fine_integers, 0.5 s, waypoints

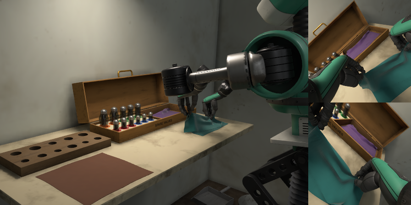R 539 -241 812, -1 1 -100, 97 22 -1, 0, tips 16 33 124, 22 48 125, 3 48 126, -12 47 122, -28 49 110. L 528 -52 870, 0 -5 -100, -99 12 -1, 0, tips 16 -45 122, 27 -52 126, 4 -52 125, -12 -47 122, -27 -49 109. Base. Camera -275 1064 1209, 66 -72 -21, -73 -68 2
53879,-24054,81241,-19472,-24473,-36,0,1579,3300,12403,2237,4788,12491,305,4776,12560,-1241,4743,12154,-2758,4898,10954,52788,-5155,87022,20592,-23300,612,0,1613,-4481,12158,2662,-5227,12580,371,-5157,12498,-1205,-4701,12188,-2717,-4897,10930,0,0,0

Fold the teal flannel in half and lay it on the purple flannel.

53861,-24100,81209,-19474,-24483,-17,0,1637,5000,11805,2030,3833,12096,465,4225,12264,-1232,4739,12110,-2748,4895,10955,55374,-4899,83404,20572,-23310,603,0,1824,-6446,11181,1965,-3774,11861,468,-4466,12150,-1205,-4741,12188,-2705,-4896,10930,-22,1,-1
